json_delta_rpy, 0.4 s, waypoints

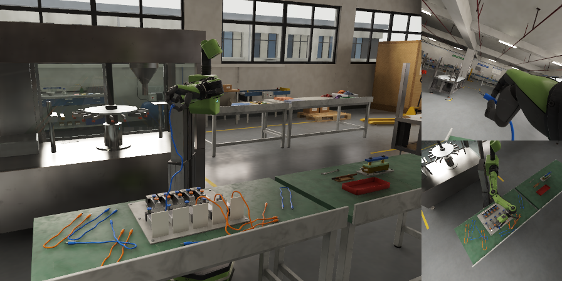R 155 -879 1437, -37 -61 -70, -68 -34 65, 0, tips 19 36 106, 19 56 107, 7 45 62, -10 43 55. Base. Camera 632 -2085 1629, -25 94 -24, 97 26 1

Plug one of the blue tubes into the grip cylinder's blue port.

{"arm": {"position": {"x": 47.4, "y": 9.5, "z": -15.7}, "rotation": {"roll": -1.4, "pitch": -0.5, "yaw": 6.3}, "thumb": {"thumb_x": 0.7, "thumb_y": 12.0, "thumb_z": -5.8}, "index": {"index_x": 3.1, "index_y": -12.8, "index_z": -9.1}, "middle": {"middle_x": 0.0, "middle_y": 0.0, "middle_z": 0.5}, "ring": {"ring_x": 0.0, "ring_y": -0.1, "ring_z": 0.0}}}
